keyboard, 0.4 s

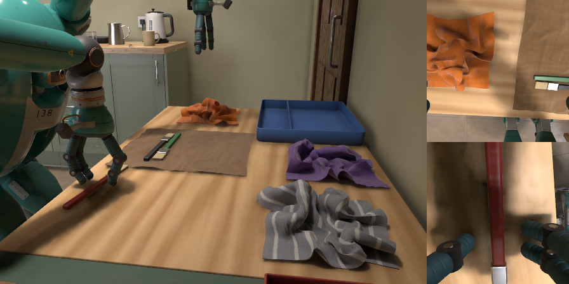R -232 295 660, 0 100 1, -95 0 30, 43, tips 0 -31 146, 12 30 147, -12 30 147. L -30 77 1080, 0 100 0, -16 0 -99, 126, tips 0 75 145, 12 -74 147, -12 -74 147. Base. Camera 318, 0 32 95, 100 1 0

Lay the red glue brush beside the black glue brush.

R> f5 x1 index 0 -1 0
